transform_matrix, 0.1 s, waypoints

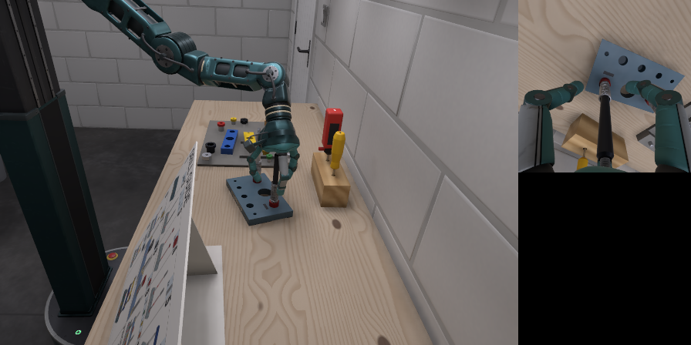R 589 -277 98, 0 0 -100, -17 98 0, 73, tips 0 -45 153, 39 22 152, -39 22 152. Base. Camera 499 -1008 547, 6 86 -51, 100 -4 4
matrix: -0.985 -0.174 0.000 0.589 -0.174 0.985 -0.003 -0.277 0.001 -0.002 -1.000 0.098; gripper: 0.073; thumb: 0.000 -0.045 0.153; index: 0.039 0.022 0.152; middle: -0.039 0.022 0.152
base: 0.000 0.000 0.000

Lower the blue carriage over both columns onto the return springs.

matrix: -0.984 -0.177 -0.003 0.589 -0.177 0.984 0.003 -0.277 0.002 0.003 -1.000 0.102; gripper: 0.074; index: 0.039 0.023 0.152; middle: -0.039 0.023 0.153
